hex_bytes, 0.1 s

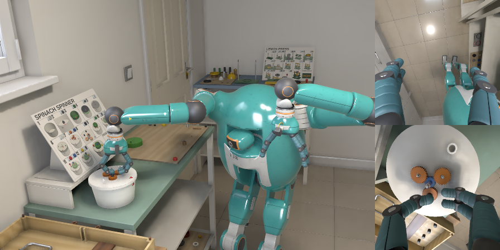R -309 653 1340, -8 100 1, 94 8 32, 13, tips 0 -15 130, 12 14 130, -12 14 130. L 293 541 1172, 0 100 0, -84 0 54, 126, tips 0 75 145, 12 -74 147, -12 -74 147. Base. Camera 775, -2 33 94, 100 5 0

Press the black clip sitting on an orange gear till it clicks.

7F9803832800800800E70800800800800800800800800800800800800800800800000800800800800800800800800800800800800
